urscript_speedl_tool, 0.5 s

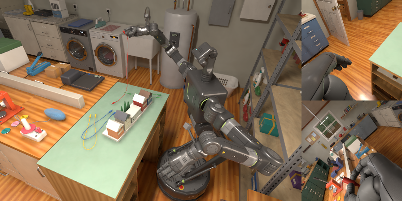R -188 447 1325, -80 20 -57, -57 2 82, 0, tips 18 35 106, 19 56 108, 7 45 62, -10 43 55, -22 43 50. L 100 732 446, -26 91 32, 78 0 62, 96, tips 15 12 123, 21 -106 124, 4 -106 125, -13 -107 122, -28 -104 102. Base. Camera 1865, 1 63 78, 100 -2 0

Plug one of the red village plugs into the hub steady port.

speedl(in_tool([0.169, -0.022, -0.140, 0.01, 0.37, 0.00]), a=5) # right
rq_move(255) # right
set_thumb([0.000, 0.000, 0.000]) # right
set_index([0.000, 0.000, 0.000]) # right
set_middle([0.000, 0.000, 0.000]) # right
set_ring([0.000, 0.000, 0.000]) # right
set_little([0.000, 0.000, 0.000]) # right
speedl(in_tool([0.000, 0.000, 0.000, 0.00, 0.00, 0.00]), a=5) # left
rq_move(0) # left
set_thumb([0.000, 0.000, 0.000]) # left
set_index([0.000, 0.000, 0.000]) # left
set_middle([0.000, 0.000, 0.000]) # left
set_ring([0.000, 0.000, 0.000]) # left
set_little([0.000, 0.000, 0.000]) # left
set_base([0.000, 0.000, 0.000])
